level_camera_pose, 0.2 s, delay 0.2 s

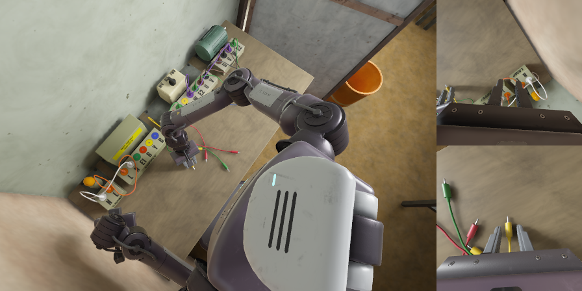R -72 1099 204, 19 94 -28, -84 1 -55, 30. L -284 889 -26, -17 98 12, -97 -15 -17, 24. Base. Camera 1939, 4 97 25, 100 -5 0
R482775301519594472416501445030 L429722244483598512403485483024 B500500500

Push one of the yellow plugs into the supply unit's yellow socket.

R482775301519594472416501445000
